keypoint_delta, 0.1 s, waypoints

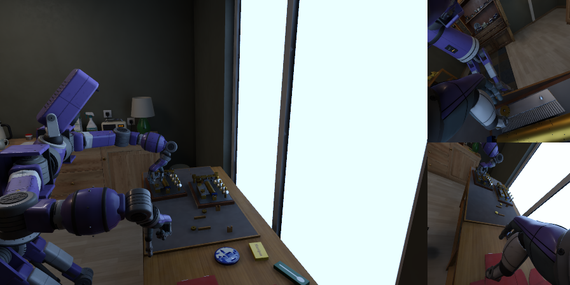R -180 542 739, 0 100 0, 31 0 95, 47, tips 15 4 124, 15 89 126, 7 43 74, -10 40 66. L -338 643 1473, 4 100 1, 85 -4 52, 36, tips 15 -21 125, 24 -72 125, 6 -73 125, -10 -41 66. Base. Camera 748, 0 27 96, 100 0 0

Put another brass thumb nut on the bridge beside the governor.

R500500500501500505498500496t500501500i500500500m500500500r500500499 L500487500503500503497500497t500500500i500499500m500500500r500500500 B500500500
